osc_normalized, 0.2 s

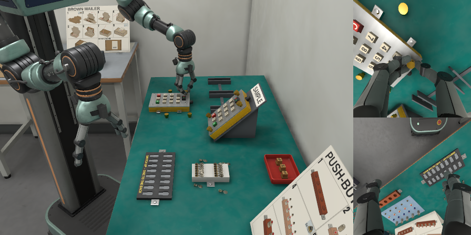R 476 -203 202, 0 0 -100, 0 100 0, 126, tips 0 -75 146, 12 74 147, -12 74 147. L 307 407 52, 0 0 -100, 30 95 0, 7, tips 0 13 145, 12 -10 146, -12 -12 146. Base. Camera 1031 -570 679, -53 66 -54, 79 61 -4

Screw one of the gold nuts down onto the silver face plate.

[0.000, 0.000, 0.000, 0.000, 0.000, 0.000, -1.00, 0.000, 0.000, 0.000, 0.000, 0.000, 0.000, 0.000, 0.000, 0.000, 0.003, 0.002, 0.000, 0.000, -0.001, -0.669, 1.00, 0.000, 0.000, 0.000, 0.000, 0.000, 0.000, 0.000, 0.000, 0.000, 0.000, 0.000, 0.000]
